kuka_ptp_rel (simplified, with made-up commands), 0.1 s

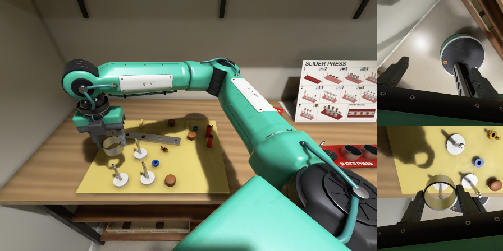R joints 93 28 -81 107 -85 99 -72, 523 -58 164, 1 1 -100, -47 -88 -1, 56. L joints 7 121 23 126 133 -93 42, 350 354 327, 0 0 -100, 0 -100 0, 110. Torso joints 608. Base. Head -37 42. Camera 121 -48 526, 59 -45 -66, -61 -80 0

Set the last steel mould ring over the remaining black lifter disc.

R: PTP_REL {A1 -0.25, A2 3.49, A3 0.47, A4 2.97, A5 0.30, A6 0.17, A7 0.36}
R: GRIP(45.1)
L: PTP_REL {A1 0.05, A2 -0.10, A3 -0.07, A4 0.01, A5 -0.07, A6 -0.03, A7 -0.02}
